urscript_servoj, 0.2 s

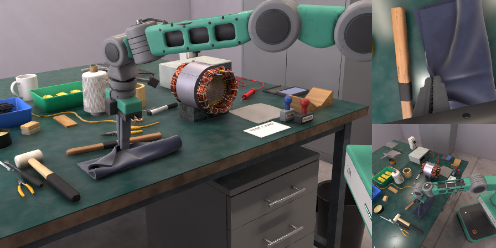R joints 12 55 18 32 14 66 110, 729 -188 789, 13 -13 -98, -69 70 -18, 3. Torso joints 414. Camera 382 785 1194, 17 -93 -33, -99 -16 -5
servoj([0.2098, 0.9525, 0.3143, 0.5620, 0.2418, 1.1477, 1.9264])
rq_move(249)
set_torso([0.414])

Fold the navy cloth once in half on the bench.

rq_move(214)
